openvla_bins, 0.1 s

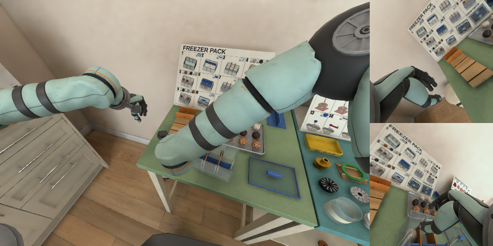R 71 52 488, 15 33 93, 74 -66 12, 23, tips 13 15 105, 13 64 105, 5 37 57. L -156 -24 507, 3 69 72, -18 72 -67, 18, tips 12 -24 105, 20 -55 105, 5 -54 105. Base. Camera 500, -2 -69 -72

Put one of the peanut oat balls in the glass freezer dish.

138 122 131 123 134 134 78 128 128 128 128 129 128 128 128 129 128 128 128 128 128 128 58 128 128 128 128 128 128 128 128 128 128 128 128
